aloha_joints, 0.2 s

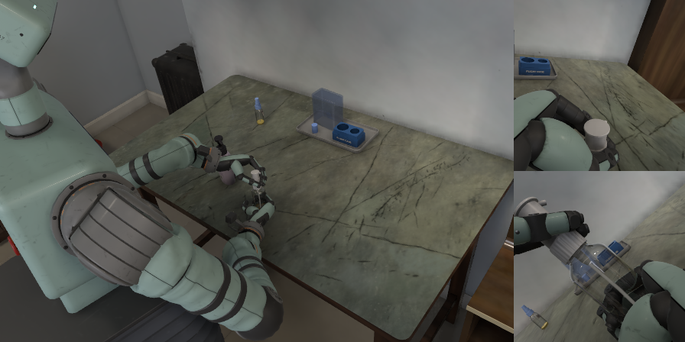R joints 29 16 -75 73 79 45 28, 425 86 72, 28 96 -1, 96 -28 -5, 0, tips -6 14 97, 17 28 65, 4 25 61. L joints 3 16 -23 114 46 -54 70, 416 37 145, 7 -85 -52, -99 -13 7, 0, tips 15 -34 101, 16 -43 103, 8 -50 105. Torso joints 303. Base. Camera -11 -693 887, 39 66 -64, 79 -60 -14
[0.059, 0.274, -0.398, 1.997, 0.802, -0.951, 1.214, 0.00, 0.015, -0.034, 0.101, 0.016, -0.043, 0.103, 0.008, -0.050, 0.105, 0.515, 0.282, -1.308, 1.273, 1.381, 0.780, 0.488, 0.00, -0.006, 0.014, 0.097, 0.017, 0.028, 0.065, 0.004, 0.025, 0.061, 0.303, 0.000, 0.000, 0.000]

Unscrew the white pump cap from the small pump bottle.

[0.064, 0.289, -0.398, 1.991, 0.823, -0.941, 1.202, 0.00, 0.016, -0.034, 0.101, 0.017, -0.043, 0.102, 0.006, -0.052, 0.105, 0.519, 0.290, -1.311, 1.278, 1.383, 0.778, 0.509, 0.02, -0.006, 0.014, 0.098, 0.017, 0.031, 0.059, 0.005, 0.027, 0.054, 0.303, 0.000, 0.000, 0.000]
